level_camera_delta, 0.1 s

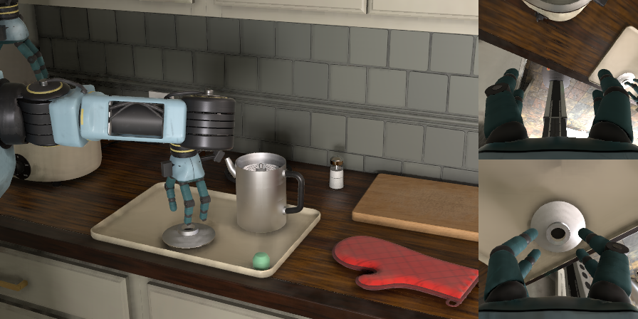R -132 699 1452, 0 100 0, 48 0 -88, 58, tips 19 -37 131, 19 37 131, -19 37 131, -19 -38 131. L -532 438 1650, 0 100 0, 100 0 -4, 112, tips 19 66 131, 19 -66 131, -19 -66 131, -19 66 131. Camera 773, -1 37 93, 100 3 0

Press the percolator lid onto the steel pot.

R500516499501505501501t500500500i500500500m500500500r500500500 L500500500500500500500
